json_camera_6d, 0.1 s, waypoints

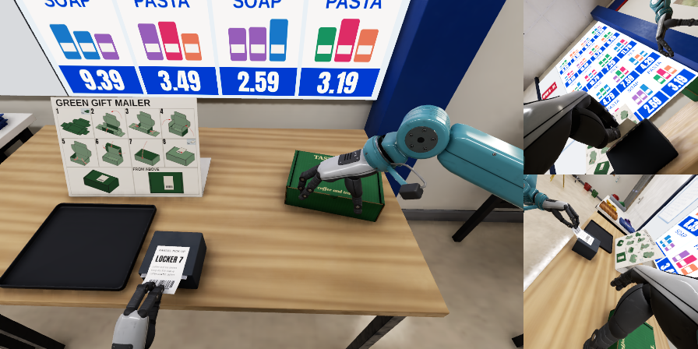R 144 57 542, 0 72 69, -93 -26 27, 96, tips 15 -12 123, 21 104 125, 4 106 125. L -209 237 508, 3 -32 95, -1 95 32, 0, tips 16 -43 123, 21 -53 125, 5 -54 125. Base. Head -13 44. Camera 612, 0 -72 -69
{"right": {"position": [0.144, 0.057, 0.542], "rotation": [-0.371, 0.645, -0.668, -0.929, -0.260, 0.265], "gripper": 0.096, "thumb": [0.015, -0.012, 0.123], "index": [0.021, 0.104, 0.125], "middle": [0.004, 0.106, 0.125]}, "left": {"position": [-0.209, 0.237, 0.508], "rotation": [0.999, 0.025, -0.028, -0.014, 0.947, 0.322], "gripper": 0.000, "thumb": [0.016, -0.043, 0.123], "index": [0.021, -0.053, 0.125], "middle": [0.005, -0.054, 0.125]}, "base": [0.000, 0.000, 0.000], "head": [-0.232, 0.767]}

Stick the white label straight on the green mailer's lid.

{"right": {"position": [0.144, 0.057, 0.543], "rotation": [-0.371, 0.642, -0.671, -0.929, -0.257, 0.268], "gripper": 0.096, "thumb": [0.015, -0.013, 0.123], "index": [0.021, 0.106, 0.124], "middle": [0.004, 0.106, 0.125]}, "left": {"position": [-0.210, 0.230, 0.481], "rotation": [0.999, 0.025, -0.027, -0.015, 0.947, 0.322], "gripper": 0.000, "thumb": [0.017, -0.058, 0.116], "index": [0.020, -0.042, 0.120], "middle": [0.005, -0.047, 0.121]}, "base": [0.000, 0.000, 0.000], "head": [-0.224, 0.767]}
